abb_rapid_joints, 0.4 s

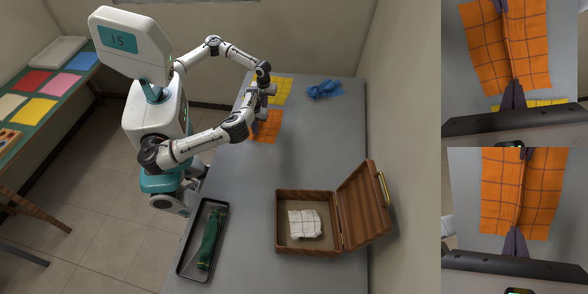R joints 99 -7 -111 73 105 -72 9, 440 92 30, 0 0 -100, 92 -39 0, 2. L joints 91 46 -99 90 90 -81 -69, 508 258 31, 1 0 -100, -92 39 -1, 2. Torso joints 312. Base. Camera 380 -800 1052, -9 63 -77, 99 -3 -15
T_ROB_R: MoveAbsJ [99.0,-7.3,-110.8,73.3,105.3,-71.8,9.4], vmax, fine, tool0;
T_ROB_R: g_MoveTo 2.2;
T_ROB_L: MoveAbsJ [90.7,46.0,-99.3,90.0,90.3,-80.8,-68.8], vmax, fine, tool0;
T_ROB_L: g_MoveTo 2.2;
Set_torso [311.6];
Set_base [0.0,0.0,0.0];

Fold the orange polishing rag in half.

T_ROB_R: MoveAbsJ [100.6,-6.9,-108.7,73.5,106.6,-74.3,8.6], vmax, fine, tool0;
T_ROB_R: g_MoveTo 0.6;
T_ROB_L: MoveAbsJ [92.5,46.9,-98.2,91.4,91.5,-83.3,-67.9], vmax, fine, tool0;
T_ROB_L: g_MoveTo 0.4;
